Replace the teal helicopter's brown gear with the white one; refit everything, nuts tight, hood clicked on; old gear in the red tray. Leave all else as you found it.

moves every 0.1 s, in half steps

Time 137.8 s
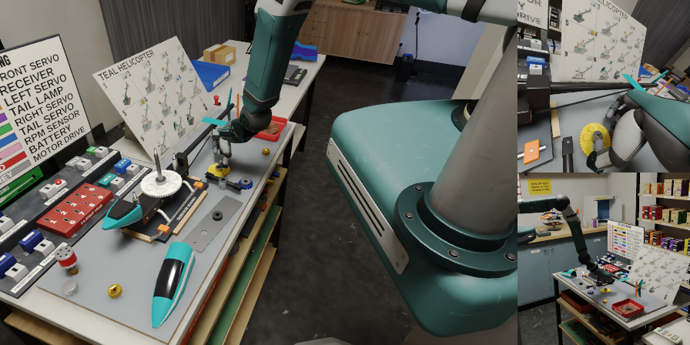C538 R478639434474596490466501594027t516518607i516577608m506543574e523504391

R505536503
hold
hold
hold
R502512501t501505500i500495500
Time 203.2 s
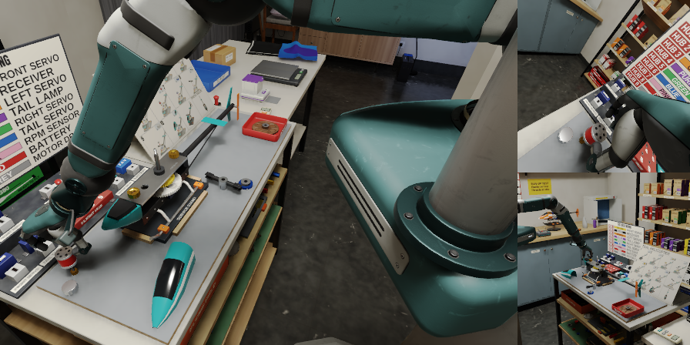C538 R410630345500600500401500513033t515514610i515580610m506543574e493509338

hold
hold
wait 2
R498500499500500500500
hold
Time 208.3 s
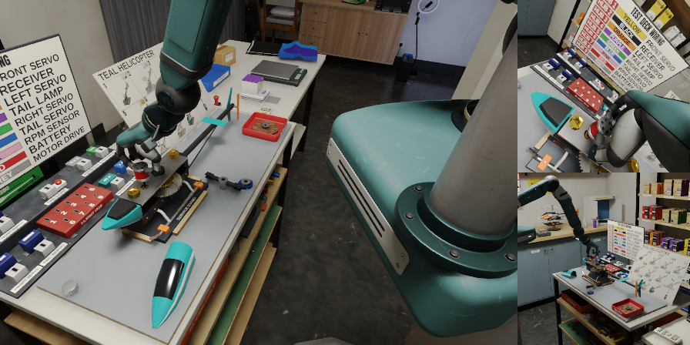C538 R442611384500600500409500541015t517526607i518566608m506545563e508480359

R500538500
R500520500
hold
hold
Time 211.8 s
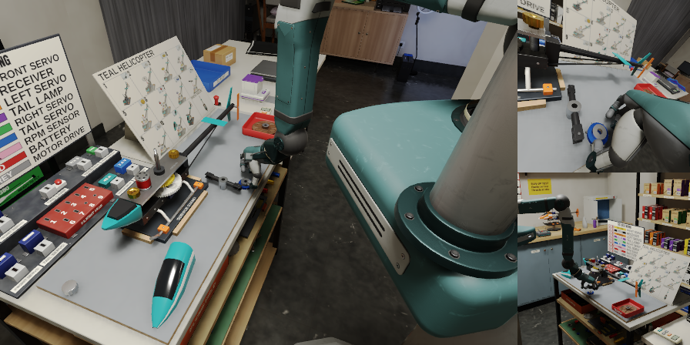C538 R499643419475597492469500595027t516518607i516576608m506544574e527504394

R500526500i501495500
R499518502t500504500i500495500
R500510500i500495500
Ri500495500
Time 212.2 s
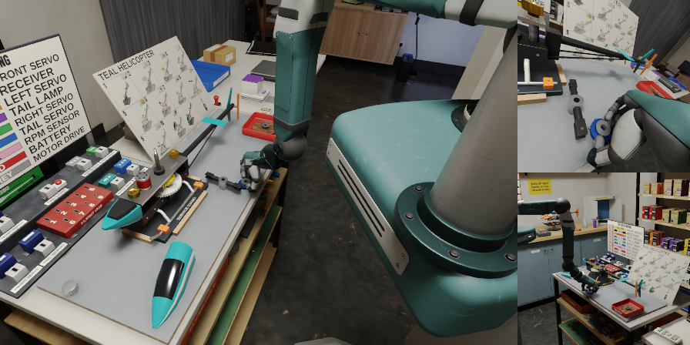C538 R499646419475597492469500595020t517522606i517570608m506544574e526508394

Rt500502500i500495500
Rt501503500i501495500
Rt501503500i501495500
Rt501503500i501495500
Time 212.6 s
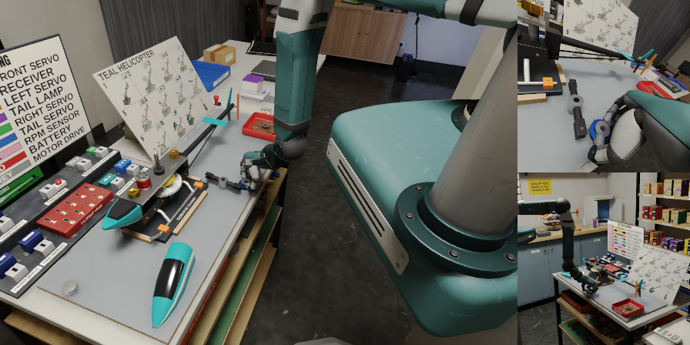C538 R499646419475597492469500595014t517525607i518564608m506544574e526508394

Rt500502500i500499500
Rt500501499i500498498m500500499
Rt500503498i501496497m500500497
Rt500505498i501494497
Rm500500497
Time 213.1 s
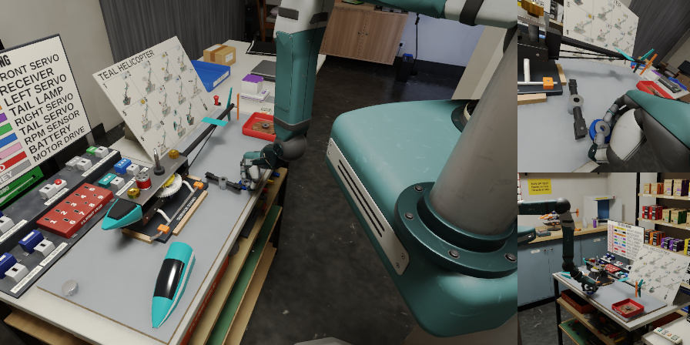C538 R499646419475597492469500595013t518526606i518565608m506544572e526508394

Rt499502499i500495498m500500497
R500494500t499500499i500497499m500500497
R498468499m500500497
R494438498500498500500m500500497
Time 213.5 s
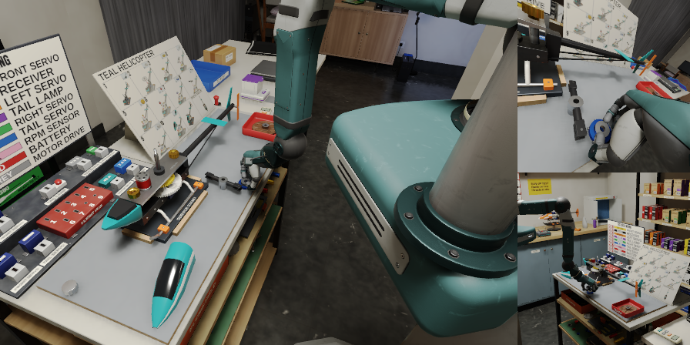C538 R499644419475597492469500595013t517526606i518564608m506544568e526506394

R480410491500494500500t500502499i501496498
R462398484500490500500
R444398476500486500500t500503499i501495498
R430406472500484500500t500504498i501494498m500501498
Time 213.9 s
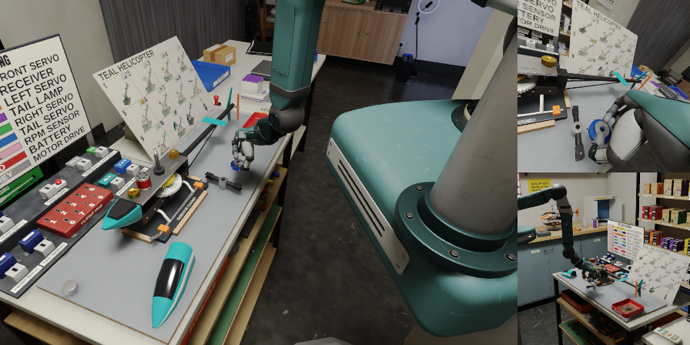C538 R492624416476597491463500593013t518526607i518564608m506544566e526487388

R417416465500482500500
R409422463500480500500t499504498i501493497m500501498
R404430459498480499500t499505498i501492497
R400436459500480500500m500500499
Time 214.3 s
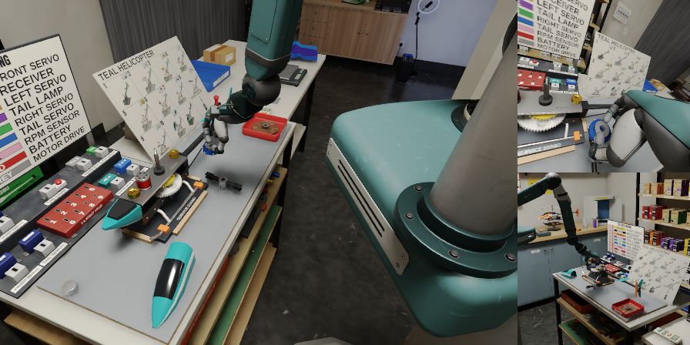C538 R475608409478597487451500587013t518527607i517565608m506545564e523474376

R397444456500480500500
R398452455500480500500m500500499
R407464459500482500500
R422476466500486500500
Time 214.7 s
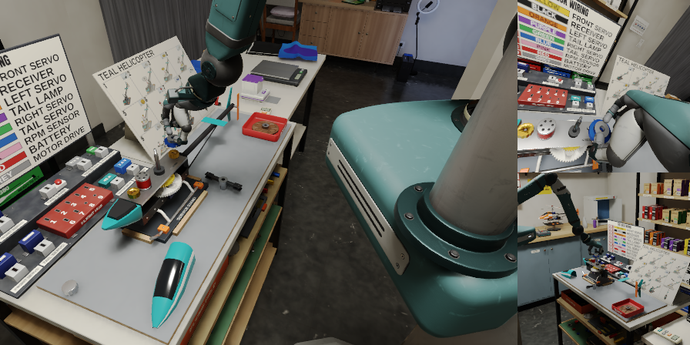C538 R454598401480597485439500579013t518527607i517564609m506545563e519470366

R445496475499492502500
R467514485499496502500t499504497
R486514493i501493497
R495506497t499502498i501495498
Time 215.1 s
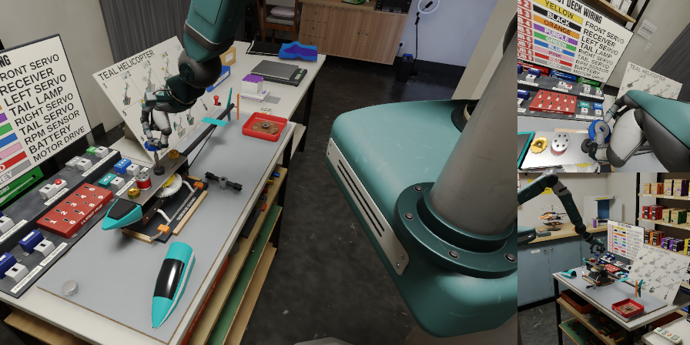C538 R446599397480597483436500577013t518527607i517564609m506545563e515472364

Rm500499502
Rt499501498
Rm500499503
R502504501
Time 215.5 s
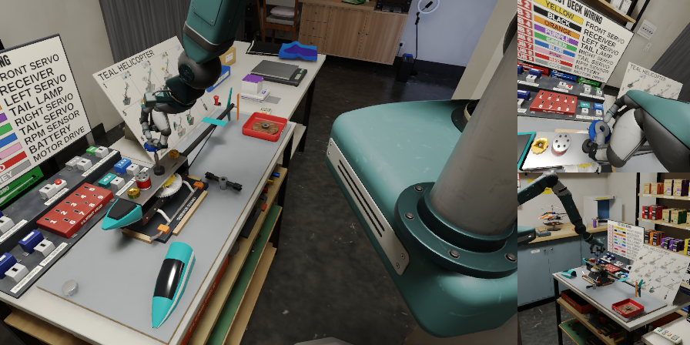C538 R446599397480597483436500577012t517527607i518564609m506544565e515473364

R503510502
R502518501
R502524501
R500526500
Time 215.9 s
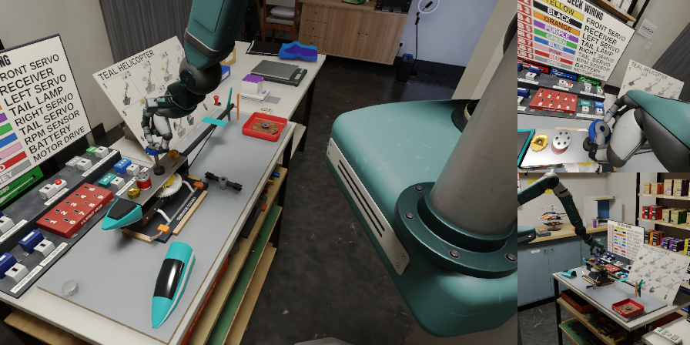C538 R447603397480597483436500577012t517527606i518564609m506544566e514475365

R500526500
R500532500
R502538501
R502540501
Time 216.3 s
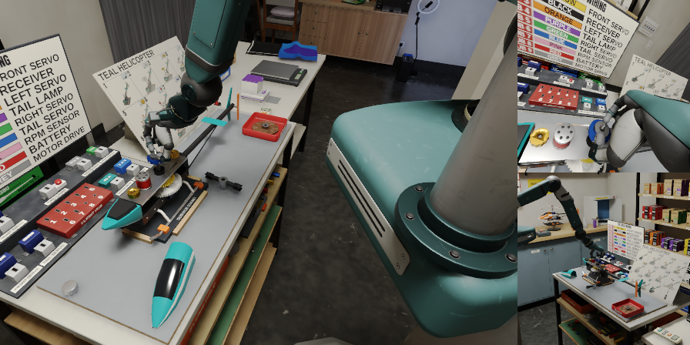C538 R447609397480597483436500577012t517527606i518564609m506544566e512480366

R499538502
R500528500
R502518501
hold
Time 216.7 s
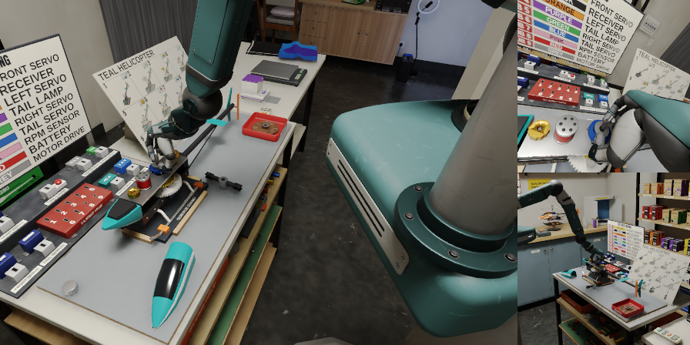C538 R446615397480597483436500577013t517526607i518564608m506544566e510485367

Rt500502499i501496498
hold
Rt499503499
Rt499502499
R500502500t500501500i500499500
R500498500t500498500i500501500
R500484500t500496501i500503500
